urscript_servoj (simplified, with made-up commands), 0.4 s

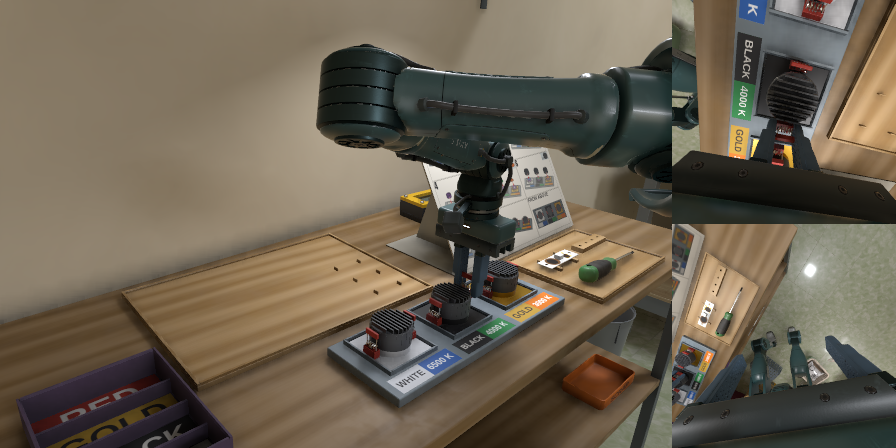R joints 118 36 -93 105 -65 97 -109, 399 -119 312, 0 0 -100, 0 -100 0, 110. L joints 52 99 -76 136 -103 70 -5, 258 370 56, 0 -1 -100, 71 71 0, 21. Torso joints 397. Base. Camera -494 521 447, 93 7 -37, 8 -100 1
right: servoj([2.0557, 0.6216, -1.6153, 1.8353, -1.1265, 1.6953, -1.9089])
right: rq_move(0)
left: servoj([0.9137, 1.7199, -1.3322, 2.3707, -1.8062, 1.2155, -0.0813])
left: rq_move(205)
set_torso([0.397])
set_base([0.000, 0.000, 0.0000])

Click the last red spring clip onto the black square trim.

left: servoj([0.8850, 1.7088, -1.3603, 2.3579, -1.8492, 1.1758, -0.0801])
left: rq_move(255)
set_base([0.000, 0.000, 0.0003])
